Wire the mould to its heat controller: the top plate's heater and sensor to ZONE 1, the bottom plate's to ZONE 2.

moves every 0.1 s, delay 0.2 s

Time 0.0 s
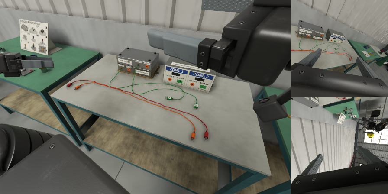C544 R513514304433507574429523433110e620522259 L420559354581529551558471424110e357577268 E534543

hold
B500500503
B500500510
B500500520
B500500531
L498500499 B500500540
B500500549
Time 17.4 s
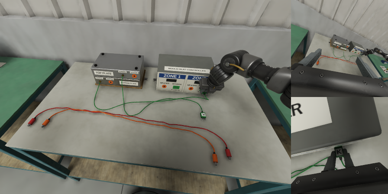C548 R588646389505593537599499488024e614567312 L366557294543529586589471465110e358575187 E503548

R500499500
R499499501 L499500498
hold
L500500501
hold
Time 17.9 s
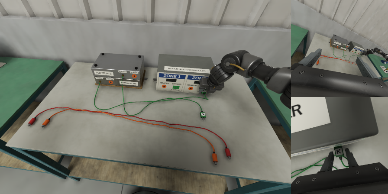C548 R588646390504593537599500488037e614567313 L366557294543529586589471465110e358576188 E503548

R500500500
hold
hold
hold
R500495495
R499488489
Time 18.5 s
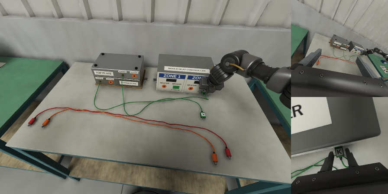C548 R588646390504593537599500488037e614567313 L366557294543529586589471465110e358575188 E503548

R498481482
R496477475499500500500
R494478468495499500500e513483493
R491484463490499501500e506476498
R489496458479499502500e491473508
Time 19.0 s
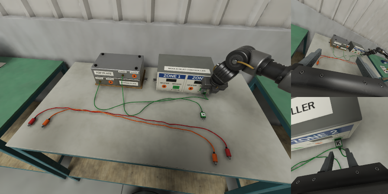C548 R586638381504593536599500488037e619564310 L366557294543529586589471465110e358575188 E503548

R487507455469498503500e473474518 Le500501500
R489515460462498503500e453479528
R491517467460499504500e434488534
R494514480470500503500e437498529
R497509492484500502500e455505516 L500500500
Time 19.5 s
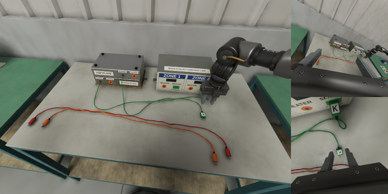C548 R581640360500599489600499492037e611552315 L366557294542529586589471465110e358576188 E503548

R500505497493500500500e476505508 Le500500500
hold
hold
hold
R499510499
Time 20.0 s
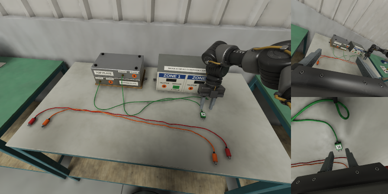C548 R580643356498594467600500491037e591553323 L366556294542529586589471465110e358575188 E503548

R499520497e499508501
R499524496500500501500e500509500
R500522497
R500517498
R499512499
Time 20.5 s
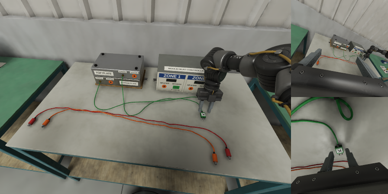C548 R579651355497594467600500491037e591556323 L366557294543529586589471465110e358576188 E503548

R499505500
hold
hold
R501500500500500500463
hold
R500500500
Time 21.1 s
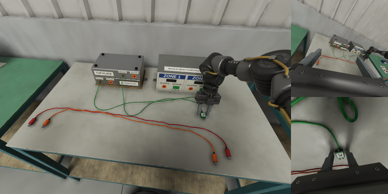C548 R579655355497594467600500491037e591560323 L366557294543529586589471465110e358576188 E503548

hold
hold
hold
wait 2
R500496500
R500491500501499500500
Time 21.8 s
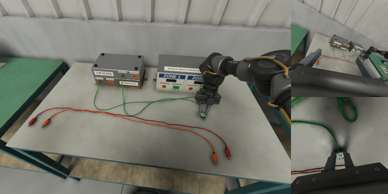C548 R579655355497594467600500491024e590560323 L366557294543529586589471465110e358576188 E503548

R499486501503495501500
R498483501505489503500
R496480503509478505500
R494480505512469507500
R489482507514462507500
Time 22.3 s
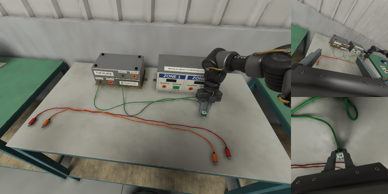C548 R579649355498596472600503503024e595555322 L366557294543529586589471465110e358576188 E503548

R485485508514460505500e511475493
R481489509514459503500
R479493509513458501500e501488498
R478496509512458499500e499497500
R479499510511459498500e494497502
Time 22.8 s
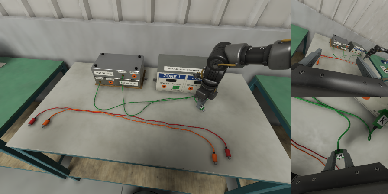C548 R571641359500600497573502568024e603542318 L366557294543529586589471465110e358576188 E503548

R480501509509459496500
R479501509509459494500
R478501510508459493500e487501505
R479503510507459492500e491511505
R481504511506460491500e487509506
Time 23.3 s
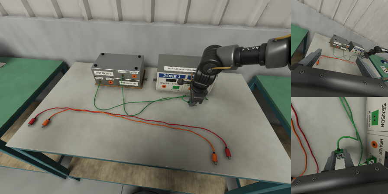C548 R560641364502599516505484599024e598539320 L366557294542529586589471465110e358575188 E503548

R482504513506460490500e483503506
R482503515505459489500e483506506
R483504516504460488500e483509506
R487504518503460487500e485509505
R490504520502461487500e483507505
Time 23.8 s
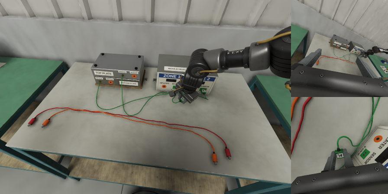C548 R550643371503596528434481573024e591542323 L366557294542529586589471466110e358575188 E503548

R494505521501464488500e486509504
R496504521500469490500e488508503
R498504518500479493500
R500503516501488496500e493508502
R502502512e498509501
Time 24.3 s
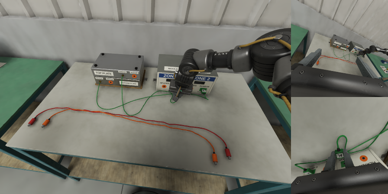C548 R546645382504595532402498519024e583547325 L366557294542529586589471466110e358576188 E503548

R502501508e501507500
R501501503500500500500e501506500
Re500502500
hold
hold
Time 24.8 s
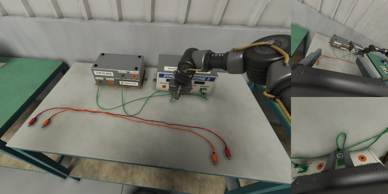C548 R546646386504594533401500512024e581551325 L366557294543529586589471465110e358575188 E503548

hold
R501500507500499500500
R502500512500498500500
R502500512
R502500509
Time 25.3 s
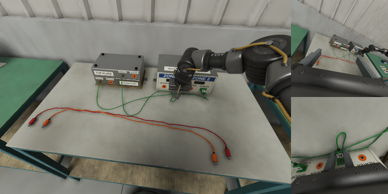C548 R546646388504594533401500511024e581551326 L366557294543529586589471465110e358576188 E503548

R501500508
R501500509
R502500511
R502500514
R502500515
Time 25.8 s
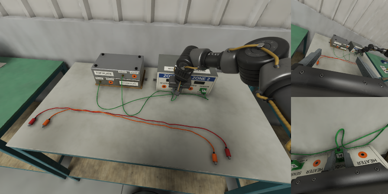C548 R547646393503595532401500510024e577553326 L366557294543529586589471465110e358576188 E503548

R503500517
R503500517
hold
hold
hold
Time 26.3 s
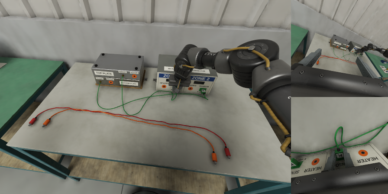C548 R547646396503595530401500510024e574554328 L366557294543529586589471465110e358576189 E503548

R502500509
R501500504
R500500500
R500500497
hold
hold
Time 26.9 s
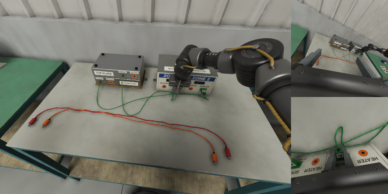C548 R547647394504595532401500510024e576553326 L366557294543529586589471465110e358576188 E503548

hold
R500499499500500500513
R500499500
R500499501
hold
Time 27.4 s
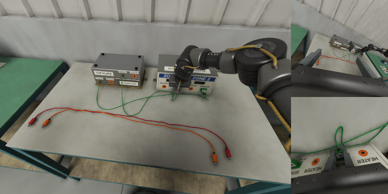C548 R547647394504594533401500510026e577553326 L366557294543529586589471465110e358576187 E503548

hold
hold
hold
hold
R500496496500500500495 L500504503498499496460
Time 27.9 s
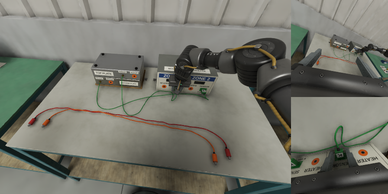C548 R547646394504594533401500510037e576553326 L366557294543529586589471465110e358576188 E503548

R499491492 L501508508496497492460
R500486487 L502514513493495486460
R500483482 L502518517491494482460
R501481477 L502521519489493479460
R503483473499500500500 L502522521488492477460e495509513
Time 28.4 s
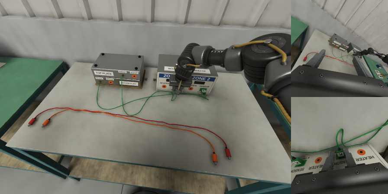C548 R547642390504594534401500510032e579550326 L366561298543529586585456473080e358577189 E503548

R505486471498501501500 L502523521487491477474e495510514
R506488470e520484493 L503523522487491477500
R508491469497501501500 L503524521486491477500
R510494469497501501500 L502524520486491478500
R511498469496501501500 L502523521486491479500
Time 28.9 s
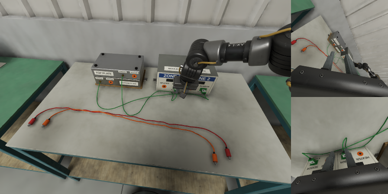C548 R549634376503595532401499511032e590541322 L368573310543531585561421498032e355581196 E503548

R512499469496501501500 L502523521485491479500
R512500469495501501500 L502524521484490480500e492499518
R512501469495501501500 L502525521483489480500e491498521
R512501468494501501500 L502525521482489480500e490494522
R512501468494500501500 L502525520481489481500e490491522
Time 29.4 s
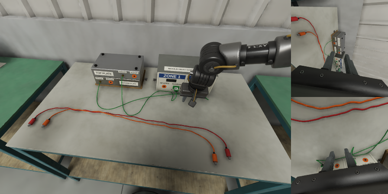C548 R555633359502597526401499513032e601538318 L369586321541537583524408529032e351581204 E503548

R512501468494500501500 L502525520480488482500
R513501469493501501500 L502525520480487484500
R513500468492501501500e514496491 L502526520478485485500
R512500468492501501500 L502526519477484486500
R512501468492501501500 L502527518476483487500
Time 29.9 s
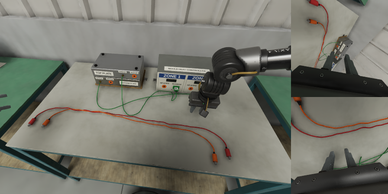C548 R561633343500599515401498515032e611537314 L370600332539552576485422561032e346576216 E503548

R512501467491501501500 L502528517475482488500
R512501468490501502500 L502528515474481491500
R512500467490501502500 L502529514473480493500
R512501467489501502500 L501529512472478495500
R512501467489501501500e513500490 L502530510470477497500
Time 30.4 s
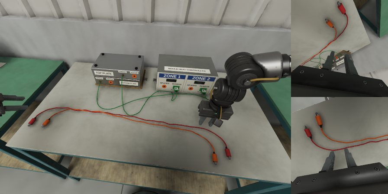C548 R568634326498600499401498517032e619537308 L370614341530576558449462577032e341562237 E503548

R512503467488500501500e512501491 L502531507469476501500
R512504468488500502500e513504490 L502532504469475504500
R511507469487501502500 L501531502468473508500
R510511472487501502500 L500529499468474511500
R508515478488501502500 L499526497470477513500
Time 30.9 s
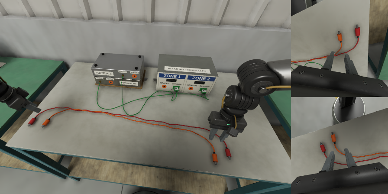C548 R574635308495598479402499518032e627538303 L371631345513597519418500557032e347546271 E503548

R505517486491501501500 L499523496475481513500
R502515493494500500500 L499516497485488509500e535505540
R500510497497500500500 L499510498493494505500e519504520
R499505498 L498504498
hold
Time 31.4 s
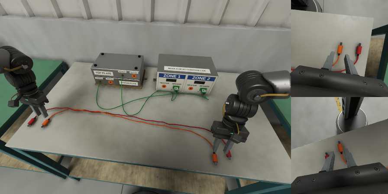C549 R577642299493593463402500519032e629545301 L370642343495597478403500525032e369545304 E503548

R500500499
hold
hold
hold
R499509498 L500509498499500500500
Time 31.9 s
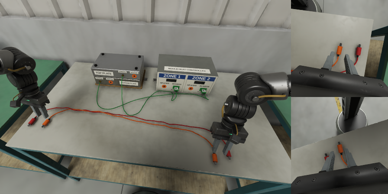C548 R577643300493593463402500519032e629546302 L370643343494597477403500525032e370546306 E503548

R499519496 L499519497
R499524496 L499524497
R498522498 L500522499
R499517498 L500517498
R500511498 L500511499
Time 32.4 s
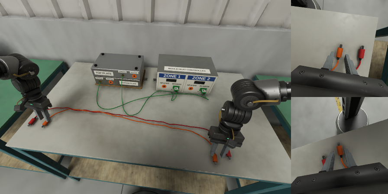C548 R576651298493593463402500519032e628551303 L370651342494597476403500525032e371550307 E503548

R500505498 L500506499
hold
R500500500
R500500501500500500468 L500499500500500500468
hold
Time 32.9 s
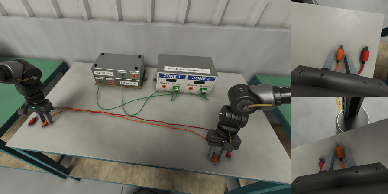C548 R576655298493593463402500519032e627555304 L370655342494597476403500525032e372554308 E503548

hold
hold
hold
hold
hold
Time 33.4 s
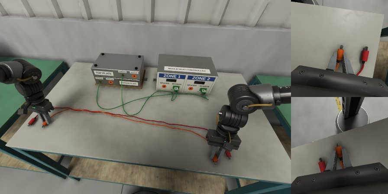C548 R576655298493593463402500519017e627555304 L370655342494597476403500525017e372554308 E503548

hold
R500493500500501500500 L501493500501501500500
R500485501501503499500 L501484501501504499500
R500477505505511495500e505479496 L505475503503512497500
R499473510508520492500 L510471505505521494500
R497474521511530490500 L519472511507530493500
R497479530513537489500 L528479516508536493500
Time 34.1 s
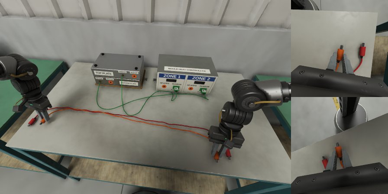C548 R576648299493595469405503530017e628551303 L372648343494598480407502536017e369550305 E503548

R496486538514541490500 L535487521508540494500
R495494543514542492500e489492508 L537495523509541495500
R494500543514542495500e488497509 L538500523509541496500e505504506
R494501543514543497500e489501509 L538502522508542498500e508507509
R494502542513543500500e489504509 L537503521507541500500
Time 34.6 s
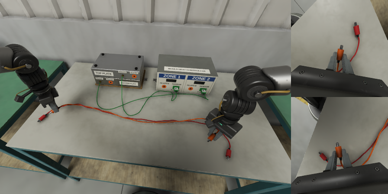C548 R574640318497600495448502585017e627543303 L388640353497600498452501588017e368542304 E503548

R495503541512542502500 L538502521508541501500
R495503541511542504500 L538503521507541502500
R495503541511542505500 L538503521507541503500
R494502540510541507500 L537503521506540504500
R494503540510542509500e489509509 L537502521506541505500e524502517
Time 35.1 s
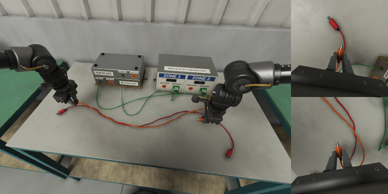C548 R571641340501598518522482596017e621545308 L407641364500599512525488596017e376543310 E503548

R495503540509541510500e488509508 L537502521505540506500e526504518
R497503540508540511500e488511508 L537503521505540507500e526507517
R497503540507540512500e489513507 L536504523505540507500e529508517
R499504540507540513500e489515507 L534504525504540508500
R499505538506538513500e488515507 L530505527504539508500
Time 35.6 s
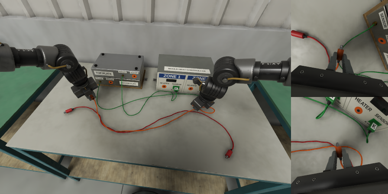C548 R568643361503595532584480551017e615550313 L427643376502598521584487552017e389545320 E503548

R501505537505535513500e488513507 L527505529503536508500
R502505532503526510500 L519506528502528507500
R502505528502517507500 L512506526502519505500
R501502521501509504500 L506503521501510502500e517512506
R501502512 L502504513
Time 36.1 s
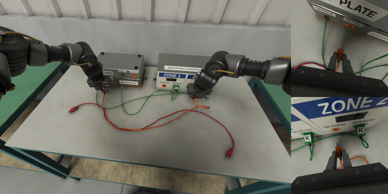C548 R568645380504593537600498493017e608556316 L440645390503597524600499494017e407546328 E503548

R500500506 L500502507
R500501501 L500501502501500500500
hold
hold
hold
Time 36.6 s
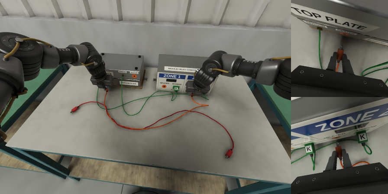C548 R569647385504593537599500488017e605559318 L442648395503597525599500488017e413551330 E503548

hold
R500500504 L501499512
R501500508 L502499523
R501500509 L503500521
R501500508 L502501513
R500500508 L501499509
